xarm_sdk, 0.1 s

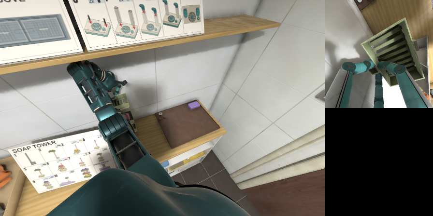R 229 599 1146, 6 13 -99, -98 -16 -8, 14, tips 0 -19 151, 5 3 151, -18 11 151. Base. Head 45 49. Camera 85 56 1603, 46 47 -75, 71 -70 0
arm.set_servo_cartesian([229.2, 599.5, 1146.1, -175.5, 6.6, -80.5])
arm.set_gripper_position(80)
arm.move_thumb(0.0, -18.6, 150.7)
arm.move_index(5.1, 3.0, 151.4)
arm.move_middle(-18.5, 10.7, 150.8)
base.move(0.0, 0.0, 0.0)
head.move(45.4, 48.7)

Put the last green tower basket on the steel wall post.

arm.set_servo_cartesian([229.2, 599.8, 1143.9, -175.5, 6.6, -80.5])
arm.set_gripper_position(3)
arm.move_thumb(0.0, 4.3, 137.1)
arm.move_index(-16.9, -11.1, 133.4)
arm.move_middle(11.5, -5.3, 129.9)
